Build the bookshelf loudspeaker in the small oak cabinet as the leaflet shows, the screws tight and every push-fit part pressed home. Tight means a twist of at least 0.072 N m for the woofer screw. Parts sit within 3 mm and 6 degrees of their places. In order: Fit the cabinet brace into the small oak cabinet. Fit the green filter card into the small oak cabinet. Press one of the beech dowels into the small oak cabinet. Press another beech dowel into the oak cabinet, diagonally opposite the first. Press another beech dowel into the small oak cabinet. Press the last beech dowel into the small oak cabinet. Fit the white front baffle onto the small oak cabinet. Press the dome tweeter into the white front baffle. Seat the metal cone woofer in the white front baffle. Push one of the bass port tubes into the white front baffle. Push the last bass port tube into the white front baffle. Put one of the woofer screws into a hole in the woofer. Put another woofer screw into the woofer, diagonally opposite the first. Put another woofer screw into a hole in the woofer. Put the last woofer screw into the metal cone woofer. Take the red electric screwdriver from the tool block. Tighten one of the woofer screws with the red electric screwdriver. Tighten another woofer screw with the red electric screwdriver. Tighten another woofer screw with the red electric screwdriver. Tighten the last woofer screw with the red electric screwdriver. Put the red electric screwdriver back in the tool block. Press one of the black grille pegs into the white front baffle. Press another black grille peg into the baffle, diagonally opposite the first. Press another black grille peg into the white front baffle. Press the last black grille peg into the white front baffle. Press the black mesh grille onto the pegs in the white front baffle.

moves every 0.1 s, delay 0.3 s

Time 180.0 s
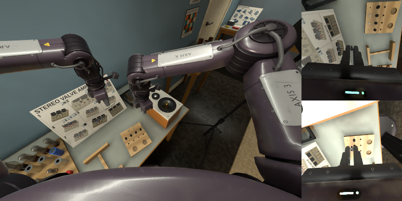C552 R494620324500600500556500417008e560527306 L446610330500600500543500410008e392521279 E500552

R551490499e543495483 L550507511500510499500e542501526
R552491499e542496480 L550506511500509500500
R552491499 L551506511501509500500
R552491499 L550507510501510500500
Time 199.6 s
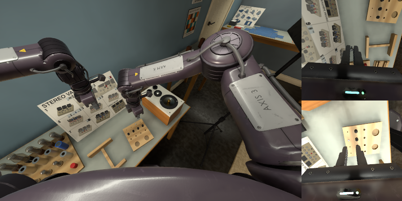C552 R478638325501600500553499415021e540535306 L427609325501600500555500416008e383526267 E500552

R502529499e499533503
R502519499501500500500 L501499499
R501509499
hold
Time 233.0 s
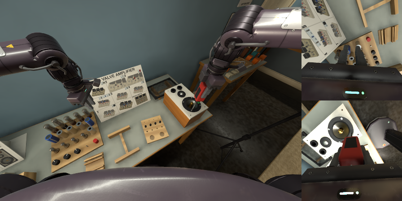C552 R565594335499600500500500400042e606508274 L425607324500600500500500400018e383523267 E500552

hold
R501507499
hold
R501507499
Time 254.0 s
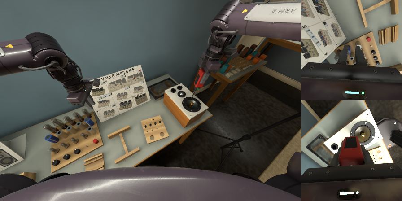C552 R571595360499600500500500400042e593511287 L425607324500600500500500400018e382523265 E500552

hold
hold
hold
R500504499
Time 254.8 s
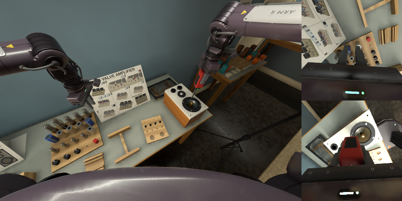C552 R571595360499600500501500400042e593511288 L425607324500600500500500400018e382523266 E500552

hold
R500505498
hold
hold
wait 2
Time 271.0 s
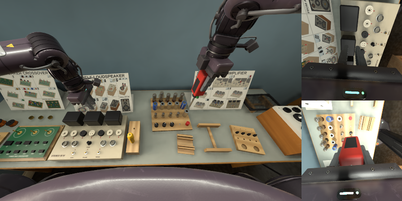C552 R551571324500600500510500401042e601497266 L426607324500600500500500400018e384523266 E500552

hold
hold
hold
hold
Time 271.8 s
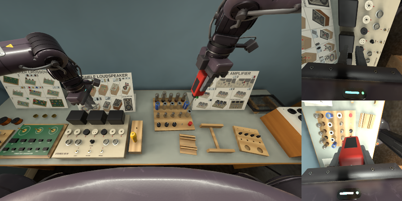C552 R551571324500600500511500401042e599496266 L425607324500600500500500400018e382523266 E500552

R480498495500488500500
R466498493500481500500
R456498491500475500500
R450498490500471500500e470490512
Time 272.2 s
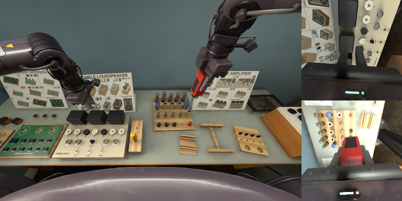C552 R548571324500600500516500401042e596496267 L425607324500600500500500400018e382523266 E500552

R448498491500470501500e467489511
R449497491500470501500e465491511
R449497490500470501500e463493511
R449498490500469501500e461494509
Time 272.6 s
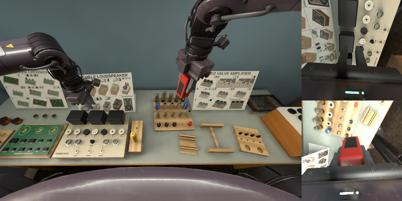C552 R531571321501600500548499412042e588493271 L425607324500600500500500400018e382523266 E500552

R449498491501469501500e459495507
R449499491501470501500e458496505
R451502490500471500500e457499503
R456511491500474500500e461504506
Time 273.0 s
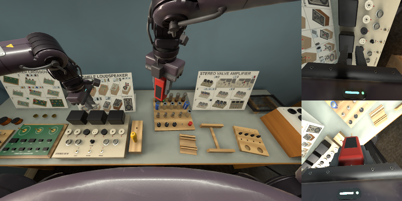C552 R508571318500600499582499443042e573489275 L425607324500600500500500400018e383523266 E500552

R463522493500478501500e467508510
R477533496500485501500
R491540498500493501500
R499543498500498501500
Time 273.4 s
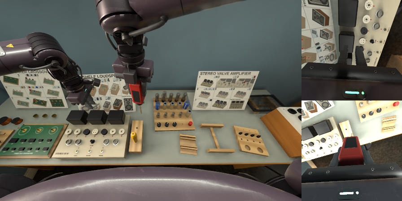C552 R487573314501600500599499483042e555488277 L426607324500600500500500400018e383523266 E500552

R502542499
R502541499501500500500
R501539498
R501531498e491514511
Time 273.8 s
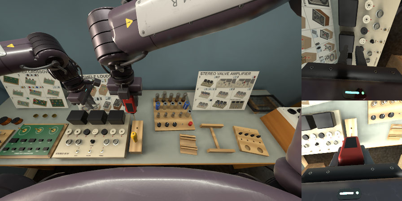C552 R479590313500600499600500498042e549495284 L426607324500600500500500400018e383523266 E500552

R502521499e493509506
R502509499
R502501498
hold
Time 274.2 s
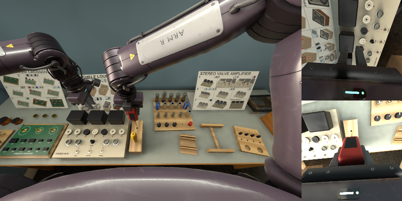C552 R479609313500600500600500498042e545503291 L426607324500600500500500400018e383523266 E500552

hold
hold
hold
R501499500
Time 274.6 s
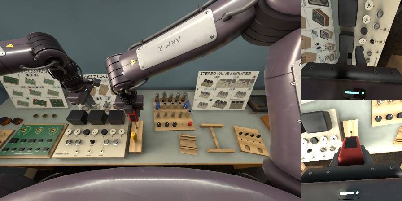C552 R479610313500600500600500498042e544503291 L426607324500600500500500400018e383523266 E500552

hold
hold
hold
R501503499
R501507500
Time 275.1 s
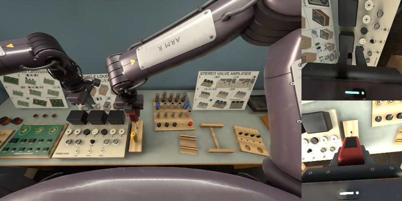C552 R479610313500600500600500498042e544503291 L426607324500600500500500400018e383523266 E500552

R500509501499500500500
R500509501
R501509500
R501511499
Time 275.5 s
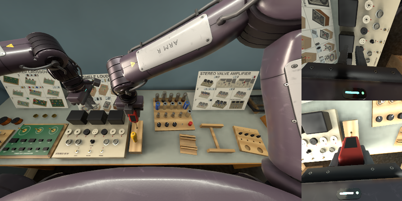C552 R479614314500600499600500498042e543505293 L426607324500600500500500400018e383523266 E500552

R501517498
R502524498
R501525499
R501522499
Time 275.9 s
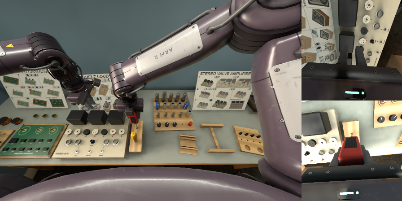C552 R479619314500600499600500498042e542508294 L426607324500600500500500400018e383523266 E500552

R501515499e499516509
R501509498e501514508
hold
hold
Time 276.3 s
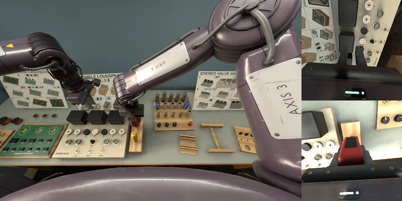C552 R479630314500600499600500498042e540514298 L426607324500600500500500400018e383523266 E500552

R501498499
hold
R501500499500500501524
hold
R501499499500500500500
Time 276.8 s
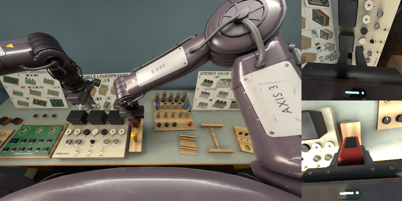C552 R479631314500600499600500498042e540518300 L426607324500600500500500400018e383523266 E500552

hold
hold
hold
R502498499
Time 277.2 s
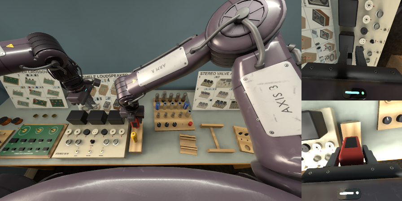C552 R479631314500600499600500498062e540518300 L426607324500600500500500400018e383523266 E500552

R502491499
R501483498
R501479498
R501478499
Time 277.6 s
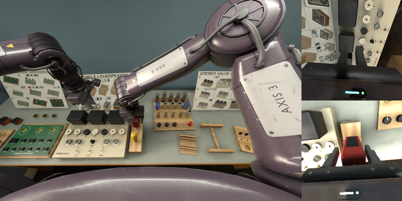C552 R479631314500600499600500498066e540518300 L426607324500600500500500400018e383523266 E500552

R501477499
R501476499
R501473499
R504471499500502500500
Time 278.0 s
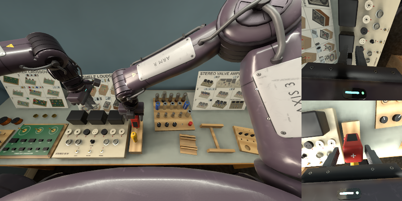C552 R479623314500600499600500498066e543513298 L426607324500600500500500400018e383523266 E500552

R519474501500511500500e519487494
R536480504500521500500e533490496
R547489506500528500500e542497500
R553497507500532500500e545502501
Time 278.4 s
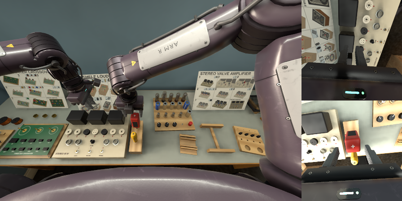C552 R480612314500600499600500497066e546507295 L426607324500600500500500400018e383523266 E500552

R555500507500533500500e545504498
R555500507500533499500
R553499506500533499500
R553499506500533499500
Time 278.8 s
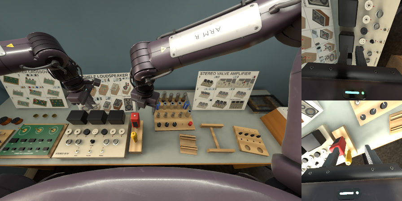C552 R498606317499600500591501458066e564505294 L426607324500600500500500400018e383523266 E500552

R555500507500533499500e540507485
R555500507500533500500e538507482
R552499506500532500500
R548499506500529499500
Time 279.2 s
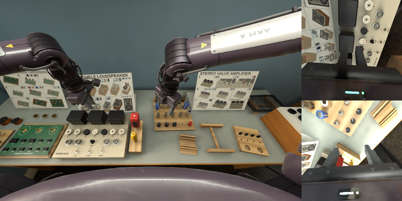C552 R521606320499600500559500419066e585508290 L426607324500600500500500400018e383523266 E500552

R537500504500522499500
R524500502500515499500
R512499501500507499500
hold
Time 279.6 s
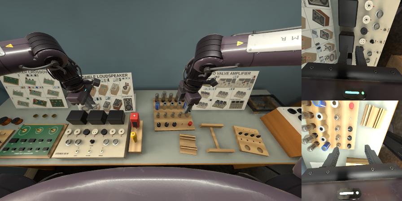C552 R544606324499600500514500401066e601512281 L425607324500600500500500400018e382523266 E500552

R500499499500500500500
hold
hold
B501496498
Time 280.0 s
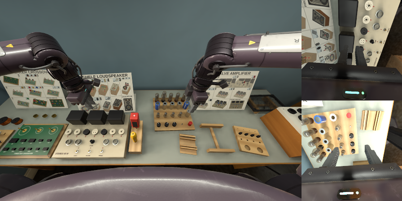C552 R551606325500600500500500400066e605513279 L425607324500600500500500400018e382523266 E500552

B503489494
B506482490
B508475486
B510467482
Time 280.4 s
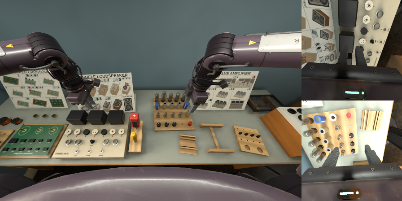C552 R551606325500600500500500400066e606513279 L426607324500600500500500400018e383523266 E500552

B512461478
B514455474
B515450471
B516445470
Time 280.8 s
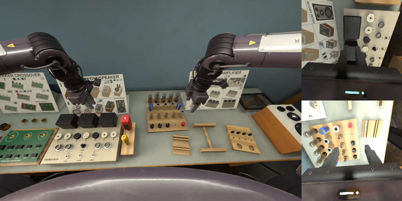C552 R551606325500600500500500400066e607513279 L426607324500600500500500400018e384522267 E500552

B517442468
B518438465
B519436463
B519435463
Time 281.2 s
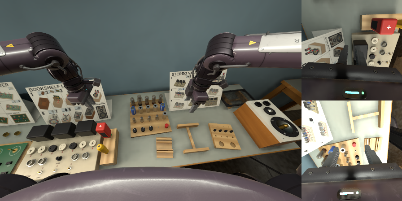C552 R551606325500600500500500400066e606513279 L426607324500600500500500400018e383523266 E500552

B519434463
B519433463
B518435464
B518438465
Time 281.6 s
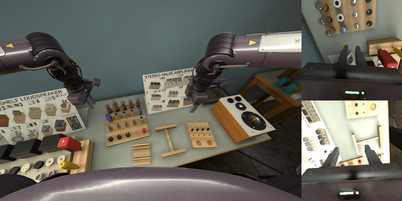C552 R551606324500600500500500400066e605513278 L426607324500600500500500400018e382523266 E500552

B517441466
B517444468
B515448471
B514453474
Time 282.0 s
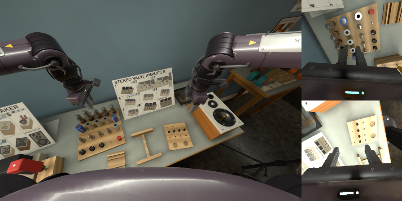C552 R550606324500600500500500400066e609513278 L425607324500600500500500400018e385523268 E500552

B512459477
B511466481
B509472484
B507479488
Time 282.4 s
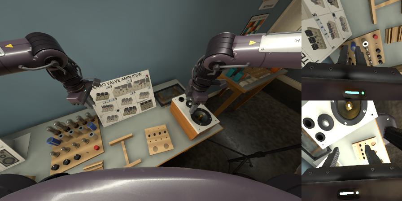C552 R550606324499600500500500400066e605513278 L425607324500600499500499400018e382523265 E500552

B504487492
B502494497
hold
hold
